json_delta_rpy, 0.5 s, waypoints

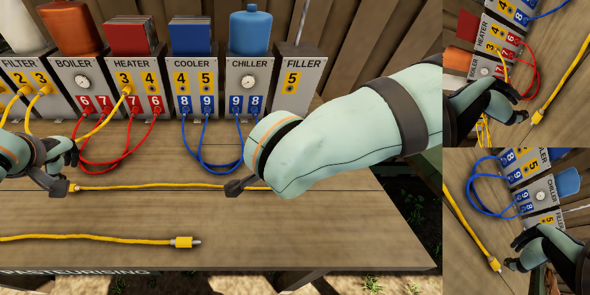R 491 -117 78, 5 -34 -94, 100 0 5, 22, tips 13 22 104, 18 57 105, 4 57 105. L 491 321 76, 5 34 -94, -100 0 -5, 22, tips 13 -22 104, 18 -57 105, 3 -57 105. Base. Head 0 27. Camera 253 1 388, 70 0 -72, 0 -100 0

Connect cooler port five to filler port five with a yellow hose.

{"right": {"position": {"x": -2.0, "y": 0.0, "z": -16.0}, "rotation": {"roll": -0.2, "pitch": -0.1, "yaw": -0.3}, "thumb": {"thumb_x": 0.1, "thumb_y": -0.2, "thumb_z": 0.7}}, "left": {"position": {"x": -2.0, "y": 0.0, "z": -16.0}, "rotation": {"roll": 0.0, "pitch": 0.0, "yaw": -0.1}, "grip": 0.28, "thumb": {"thumb_x": 0.1, "thumb_y": -0.1, "thumb_z": 0.0}, "index": {"index_x": 0.2, "index_y": 0.0, "index_z": -0.1}}, "base": {"forward": 0.4, "left": 0.0, "turn_left": 0.0}, "head": {"pan": 0.1, "tilt": 0.1}}
